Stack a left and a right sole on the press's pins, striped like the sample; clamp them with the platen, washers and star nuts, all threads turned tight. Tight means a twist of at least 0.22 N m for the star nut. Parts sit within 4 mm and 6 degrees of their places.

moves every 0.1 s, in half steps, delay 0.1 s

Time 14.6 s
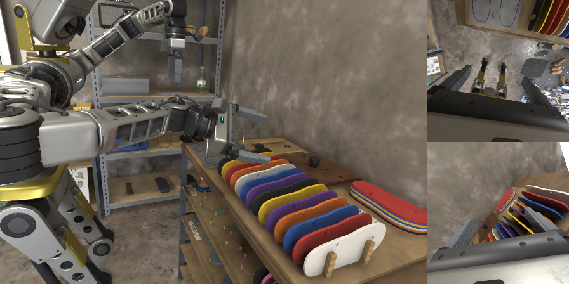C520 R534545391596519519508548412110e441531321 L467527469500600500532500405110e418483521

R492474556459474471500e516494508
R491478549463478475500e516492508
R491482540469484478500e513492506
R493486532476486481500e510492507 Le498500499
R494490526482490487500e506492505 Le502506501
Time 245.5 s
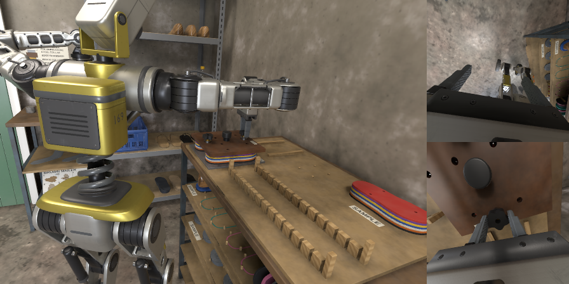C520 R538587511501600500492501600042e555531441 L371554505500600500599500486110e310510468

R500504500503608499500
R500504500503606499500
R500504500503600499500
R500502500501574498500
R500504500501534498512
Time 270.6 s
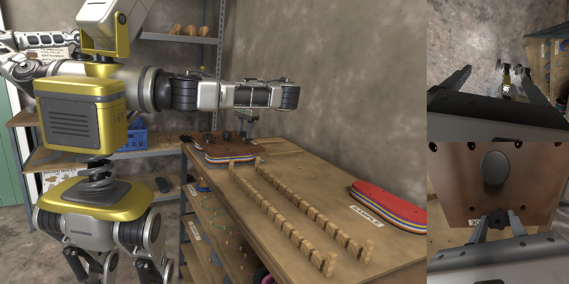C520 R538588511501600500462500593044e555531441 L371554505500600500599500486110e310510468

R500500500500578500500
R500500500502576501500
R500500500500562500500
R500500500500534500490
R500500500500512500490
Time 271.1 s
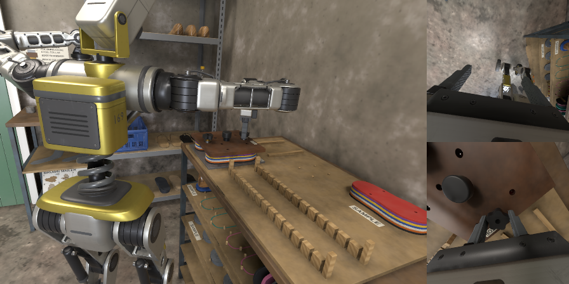C520 R538588511501600500524500597045e555531441 L371554505500600500599500486110e310510468

R500500500500502500490
hold
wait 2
R500500500500522500500e502492501
R500500500500544500500
R500500500500554500500
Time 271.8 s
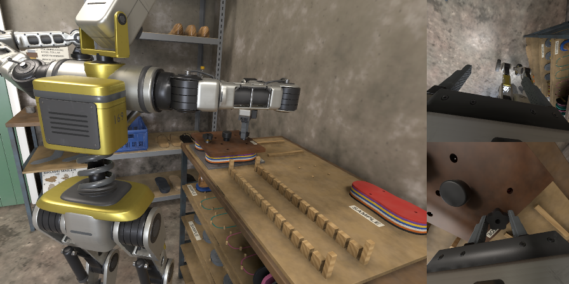C520 R538588511501600500535500594044e555530441 L371554505500600500599500486110e310510468

R500500500501550498500
R500500500501532498500
R500500500502516501500
hold
hold
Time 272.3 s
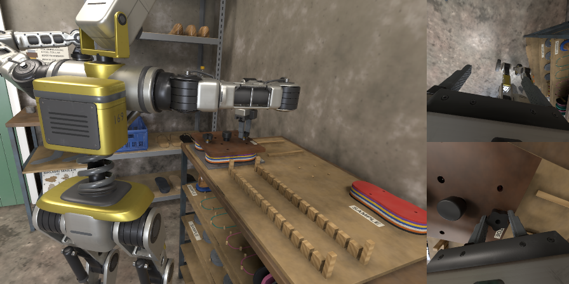C520 R538588511501600500559499581044e555531441 L371554505500600500599500486110e310510468

R501500498500504500510
hold
hold
hold
R500496500
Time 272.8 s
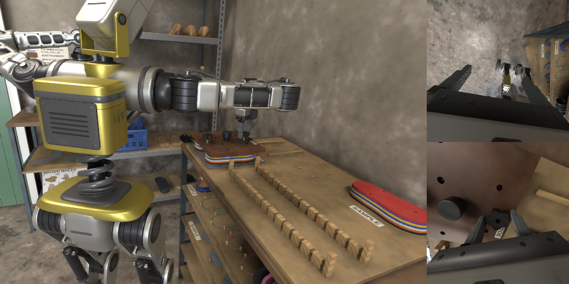C520 R538588511501600500560499580053e555531441 L371554505500600500599500486110e310510468

R500488500
R500474500
R500458500
R498446495500500500512
R495438488
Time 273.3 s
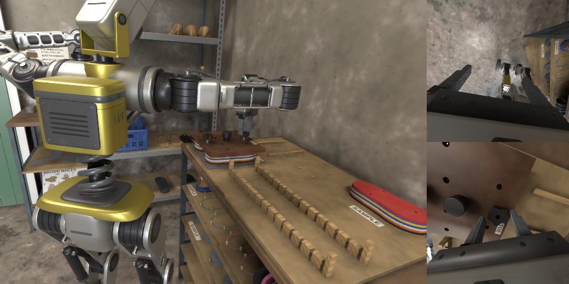C520 R538581511501600500560499580056e555529440 L371554505500600500599500486110e310510468

R490434480498500499520
R488430474
R487430471500500500518
R488432470
R490444475500500500506
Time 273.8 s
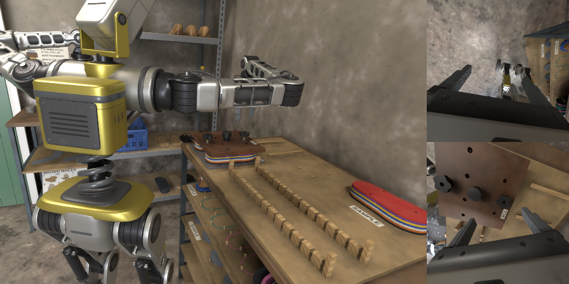C520 R535563504502600500560499580104e556525437 L371554505500600500599500486110e310510468

R493462483e500486496
R496480489e500488496
R500492496
hold
hold
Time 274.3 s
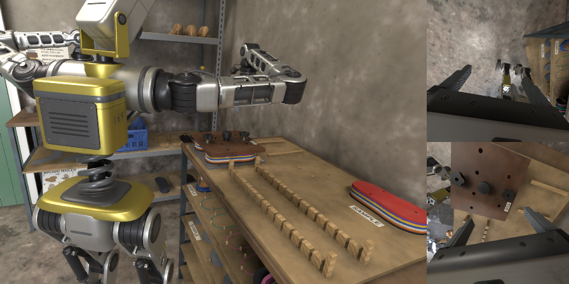C520 R534556501502600500561499580110e556523436 L371554505500600500599500486110e310510468

hold
hold
hold
hold
hold
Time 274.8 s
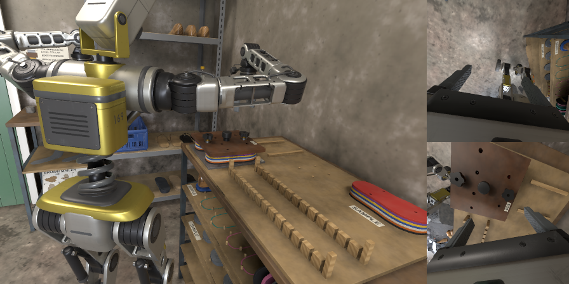C520 R534556501502600500560499580110e556523436 L371554505500600500599500486110e310510468

hold
hold
hold
hold
hold
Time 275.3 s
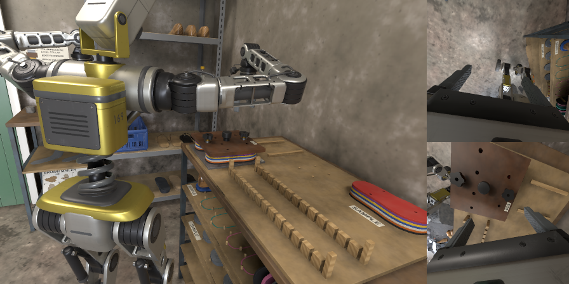C520 R534556501502600500561499580110e556523436 L371554505500600500599500486110e310510468

done
